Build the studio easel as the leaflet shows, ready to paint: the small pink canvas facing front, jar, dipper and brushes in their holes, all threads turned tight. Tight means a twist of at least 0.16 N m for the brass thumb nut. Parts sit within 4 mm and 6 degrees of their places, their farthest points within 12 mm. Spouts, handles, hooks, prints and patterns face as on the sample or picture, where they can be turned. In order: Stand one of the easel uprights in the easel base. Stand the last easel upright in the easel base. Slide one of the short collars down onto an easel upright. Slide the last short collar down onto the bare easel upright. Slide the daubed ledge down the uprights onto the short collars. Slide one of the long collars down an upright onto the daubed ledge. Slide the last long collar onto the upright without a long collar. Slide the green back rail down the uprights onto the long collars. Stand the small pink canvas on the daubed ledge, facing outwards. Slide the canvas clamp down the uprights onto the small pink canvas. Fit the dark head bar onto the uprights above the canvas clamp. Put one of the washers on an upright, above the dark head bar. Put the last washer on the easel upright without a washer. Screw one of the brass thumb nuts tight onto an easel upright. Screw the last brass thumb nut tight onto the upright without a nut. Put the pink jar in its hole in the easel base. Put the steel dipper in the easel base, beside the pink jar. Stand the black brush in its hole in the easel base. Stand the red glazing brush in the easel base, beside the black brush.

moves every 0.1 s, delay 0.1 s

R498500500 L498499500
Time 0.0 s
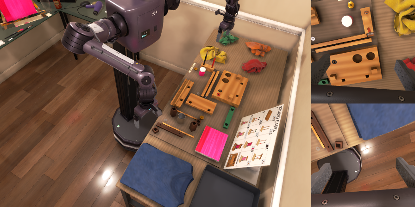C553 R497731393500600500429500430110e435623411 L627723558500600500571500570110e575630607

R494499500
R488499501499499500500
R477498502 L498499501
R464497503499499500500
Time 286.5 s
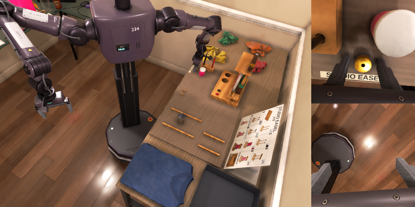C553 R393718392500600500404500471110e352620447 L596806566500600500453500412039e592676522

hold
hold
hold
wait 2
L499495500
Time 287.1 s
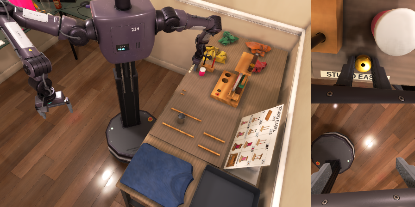C553 R393718392500600500404500471110e352620447 L596806566500600500453500412027e592676522

L499489499500499500500
L499479495499496499500
L499469491498492497500
L503459485496486496500
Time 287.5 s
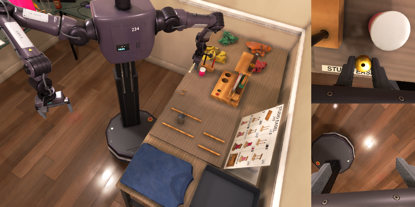C553 R393718392500600500404500471110e352620447 L596799565502600499456500410027e593671522

L508453479495480495500
L515452476495476495500
L522452476494473497500
L528453478494471499500
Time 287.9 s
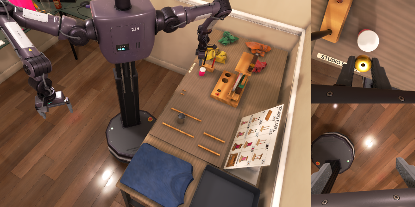C553 R393718392500600500404500471110e352620447 L601779555510599494487496401027e596649520

L532455481495471500500
L535456483495471501500
L536457484496470502500
L537459484497470503500
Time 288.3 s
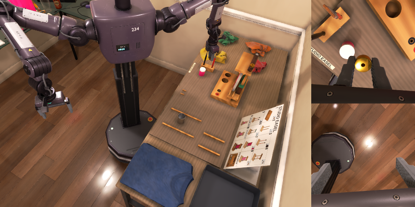C553 R393718392500600500404500471110e352620447 L616759546512599492532488406027e591627518

L539460484497470503500
L541462485497470503500
L542463485498470504500
L543466483499470505500
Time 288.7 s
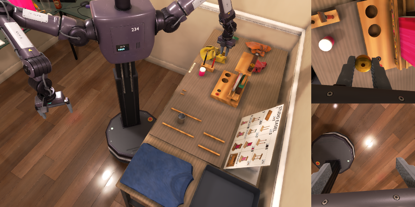C553 R393718392500600500404500471110e352620447 L633742537511599493571488431027e584613517

L544468481500471505500
L545471479501471505500
L544475479501472505500
L541480478501474504500
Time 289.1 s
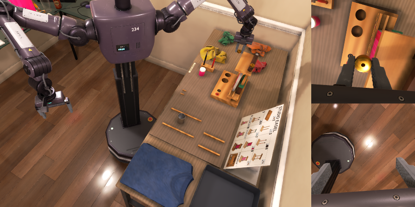C553 R393718392500600500404500471110e352620447 L653728528504600498595495469027e584612516

L536485479501478503500
L525491484501485503500
L514495491500491502500
L506497496500496500500
